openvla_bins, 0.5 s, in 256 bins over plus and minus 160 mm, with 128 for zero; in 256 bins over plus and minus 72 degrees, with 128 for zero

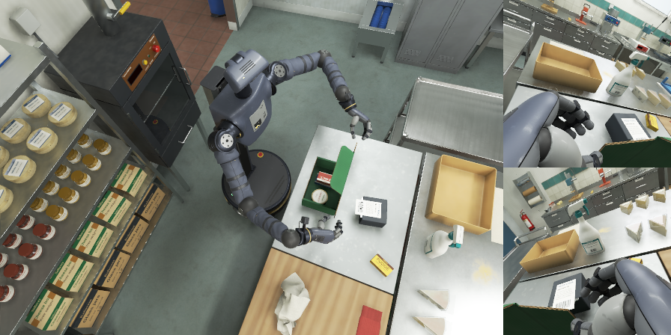R 342 223 1268, 52 -46 72, 83 45 -32, 30, tips 15 24 125, 21 69 125, 4 69 125, -12 70 122, -28 72 109. L 509 -146 1430, -13 99 9, -97 -15 19, 30, tips 15 -25 124, 21 -69 125, 4 -70 125, -12 -70 122, -28 -72 109. Base. Camera 1483, -11 -44 -89

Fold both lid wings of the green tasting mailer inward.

143 115 161 128 128 127 48 128 132 128 128 124 128 128 123 128 128 124 128 129 123 128 121 163 139 128 128 128 55 128 123 128 128 133 128 128 132 128 128 133 128 128 133 128 128 128 128
